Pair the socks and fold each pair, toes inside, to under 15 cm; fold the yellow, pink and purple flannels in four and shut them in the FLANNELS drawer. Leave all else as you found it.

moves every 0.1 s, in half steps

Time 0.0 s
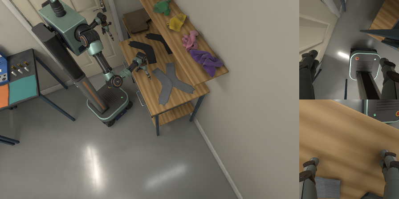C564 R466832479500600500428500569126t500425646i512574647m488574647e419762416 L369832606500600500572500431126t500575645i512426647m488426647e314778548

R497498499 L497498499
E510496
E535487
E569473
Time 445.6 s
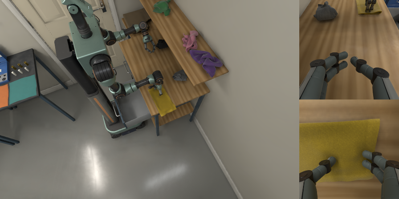C564 R499832432499600501458499591056t500463645i512536646m488536646e424778404 L486812529531569435408506462005t500511645i512489646m488490647e396771534

R500506494t500505500i500495500
R501506492
R501506492t500505500i500495500m500496500
R502506490m500496500
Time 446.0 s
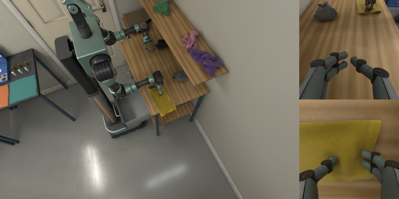C564 R499832431500600501458499591049t500468645i512533646m488534646e425778403 L486812529531569435408506462005t500511645i512489646m488490647e396771534

R502506490t500505500i500495500
R502506490m500496500
R502506490t500504500i500495500
R502506490t500504500m500496500
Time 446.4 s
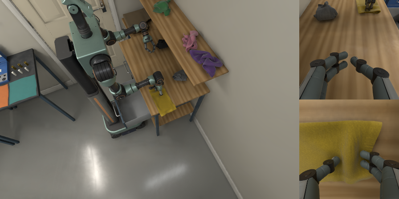C564 R500832430500600500458499591042t500472645i512531646m488531646e425778402 L486812529531569435408506462005t500511645i512489646m488490647e396771534

R502506490t500504500i500496500m500501500
R502506490t500504501i500496501m500502501
R502506490t500504501
R502506490t500504500i500495500
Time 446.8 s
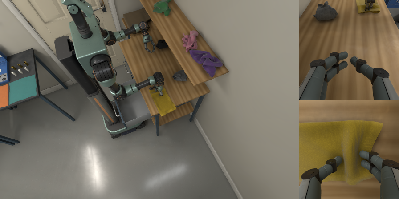C564 R500832429500600501458499591037t500477646i512530647m488533646e426778401 L486812529531569435408506462005t500511645i512489646m488490647e396771534

R502506490t500505500i500494500
R502506490t500505500
R502506490t500505500i500494500
R502506490t500505500i500494500
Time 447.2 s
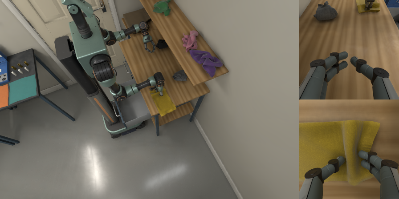C564 R501832428500600501458499591031t500482646i512527647m488533647e427778400 L486812529531569435408506462005t500511645i512489646m488490647e396771534

R501508492t500505500i500494499
R501508492t500505500i500499499
R500506489t500505500
Rt500505500
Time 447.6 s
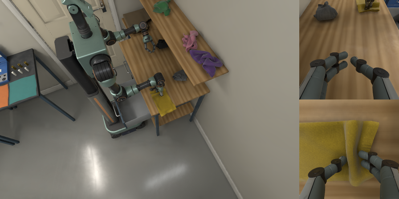C564 R501832427500600501458499591026t500488646i512528646m488533647e427778398 L486812529531569435408506462005t500511645i512489646m488490647e396771534

Rt500505500i500499500
Rt500505500i500500501
Rt500506500
Rt500506500
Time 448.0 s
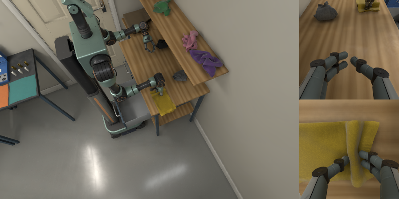C564 R501832426500600501458500591021t500493646i512528647m488534647e427778398 L486812529531569435408506462005t500511645i512489646m488490647e396771534

Rt500506500
Rt500505498i500495499m500496500
Rt500513493i500487497m500488498
Rt500519488i500481495m500481496
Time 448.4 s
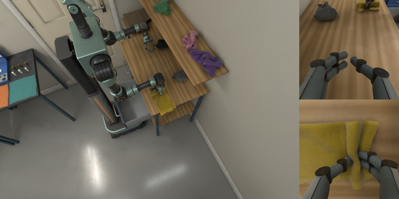C564 R501832426500600501458499591009t500501643i512525646m488529646e427778398 L486812529531569435408506462005t500511645i512489646m488490647e396771534

Rt500518489i500481495m500482496
hold
Ri500483495
hold
R499502497
R499498497
R499496497
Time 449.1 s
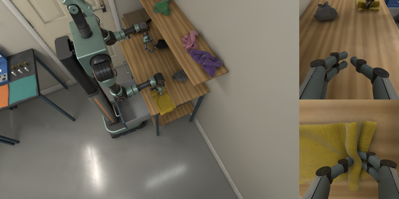C564 R501832426500600500458500591006t500502642i512524646m488526646e427778398 L486812529531569435408506462005t500511645i512489646m488490647e396771534

R499496497i500483495
R499496497
R499494497m500487497
R499494497
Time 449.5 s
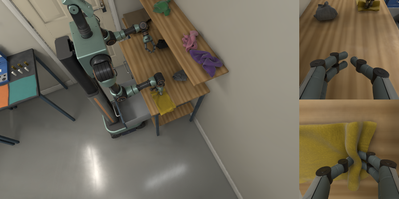C564 R501831426500600500458500591005t500502643i512523646m488525646e427778398 L486812529531569435408506462005t500511645i512489646m488490647e396771534

R498492499t500516490m500487496
R498488499
R498486499i500483495
R498490499m500487496
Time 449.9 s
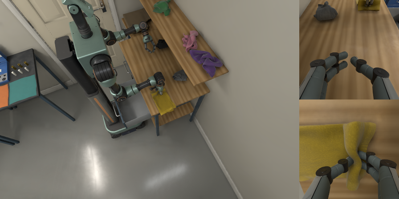C564 R501829426500600500458500591005t500502643i512523646m488525646e427778399 L486812529531569435408506462005t500511645i512489646m488490647e396771534

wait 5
R500498500
hold
hold
hold
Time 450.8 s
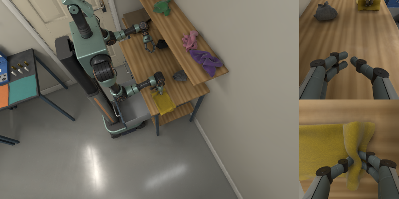C564 R501829426500600500458500591005t500502643i512523646m488525646e427778399 L486812529531569435408506462005t500511645i512489646m488490647e396771534

R500490496502500501500
R500480494504500501500
R501476492506500502500
R501476492
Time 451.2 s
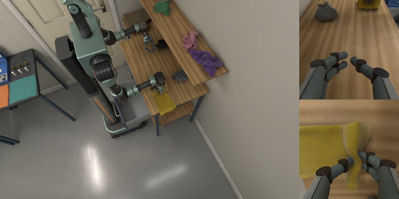C564 R502825425499600503458497591005t500502642i512523646m488525646e428778397 L486812529531569435408506462005t500511645i512489646m488490647e396771534

R501476492504500501500
R501476492506498502500
R504478489507498503500
R506478483509500504500
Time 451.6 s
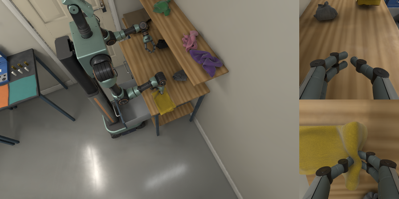C564 R503821424497600507458493590005t500502642i512523646m488525646e431778392 L486812529531569435408506462005t500511645i512489646m488490647e396771534

R508478479511500504500
R508476479511500504500
R508476479511500504500
R507478481511500506500
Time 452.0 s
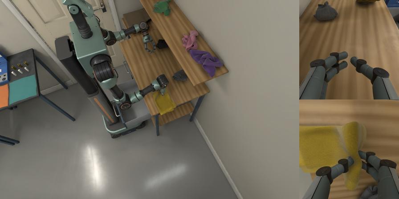C564 R504816420494599515458484590005t500502642i512524646m488525646e436777382 L486812529531569435408506462005t500511645i512489646m488490647e396771534

R508482479511500506500
R509488476511500506500i500482494
R510492474511500504500
R510492474511500504500
